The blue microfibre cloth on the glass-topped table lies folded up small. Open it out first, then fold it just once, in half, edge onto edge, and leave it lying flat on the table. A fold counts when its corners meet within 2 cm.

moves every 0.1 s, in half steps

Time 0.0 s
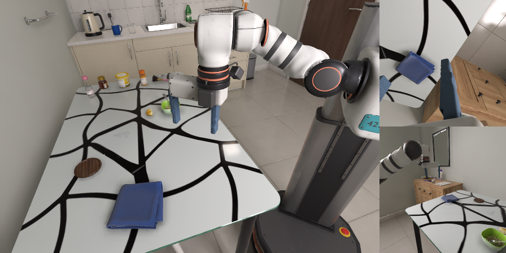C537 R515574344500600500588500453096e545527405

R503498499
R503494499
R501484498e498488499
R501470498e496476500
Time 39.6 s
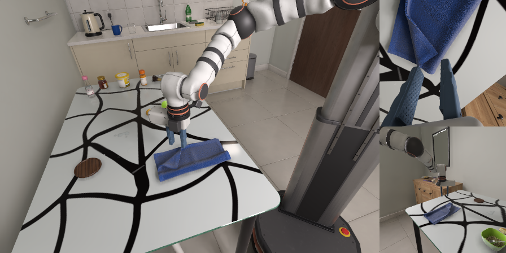C537 R492609371501600500594499465034e543525408

R486492496499470502500
hold
hold
hold
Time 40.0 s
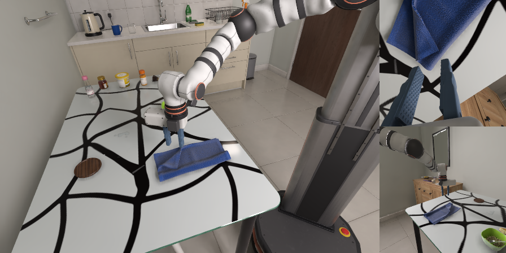C537 R491609371501600500596500472034e543526407

hold
hold
R500500500
hold
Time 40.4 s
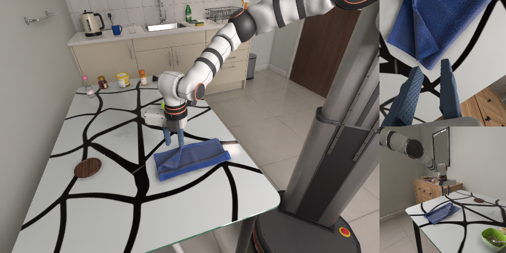C537 R491609371500600500596500472034e543526407

hold
hold
R504502502
R504516502e500518500
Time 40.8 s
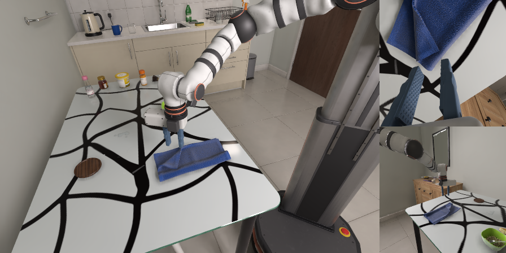C537 R491610371500600500596500472034e543527407

R503532499e500536500
R501544498e502552496
R501550498e507562494
R503546499e504556495
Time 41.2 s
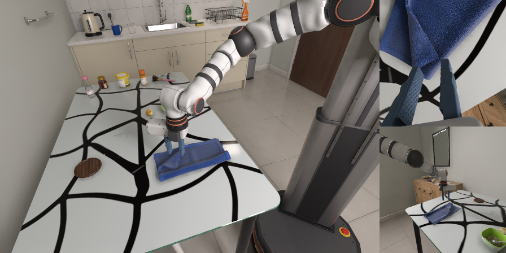C537 R491620371501600500596499472034e544537406

R503540499e501546498
R502532501e497534501
R502520501e491516505
hold
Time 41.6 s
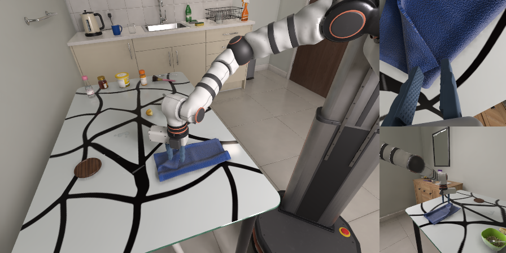C537 R491627371500600500596500472034e543544407

hold
hold
hold
hold
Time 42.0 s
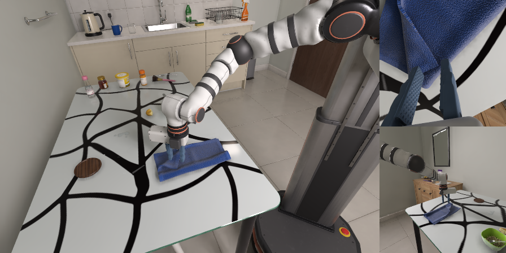C537 R491626371500600500596500472034e543544407

R499514506500492500500
R498526510500486500500
R498530508499488502500
R500530504499492502500
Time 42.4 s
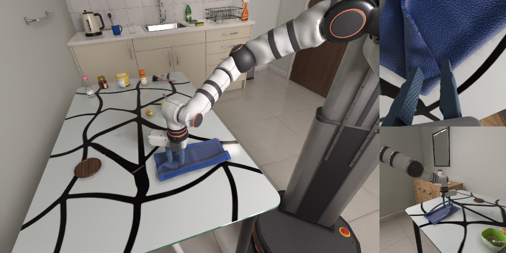C537 R490632373500600500598500480034e545550405

R502528501
R500524500502500501490
R496514500
R488506501500500500482
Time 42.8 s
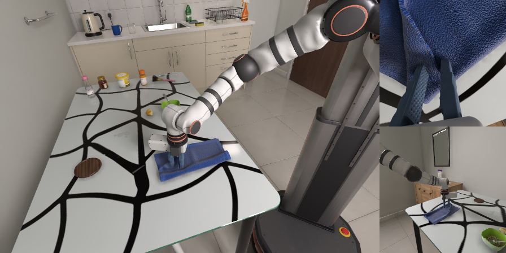C537 R489636374500600500598500481017e548556401

R485500504
R485500504500500500493
R483500503
R484500501501500503492
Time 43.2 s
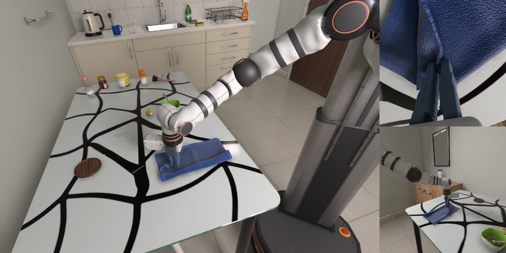C537 R485636374500600500598500481004e547558396

R489500499
R493500501500500500500
hold
hold
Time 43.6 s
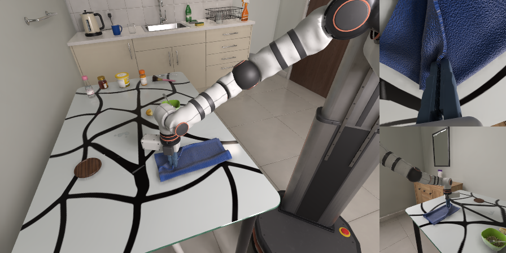C537 R483636375500600500598500481002e546558392

hold
R495480506501508503500
R486460516499520506500
R478458525498536510500
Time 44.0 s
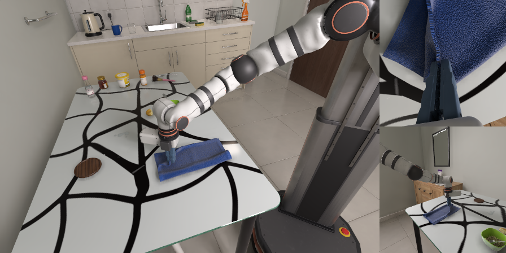C537 R481631377497600500596503471002e545555397

R473466530494550513500
R471480531493558515500
R469492530492558514500
R468506531492558514500
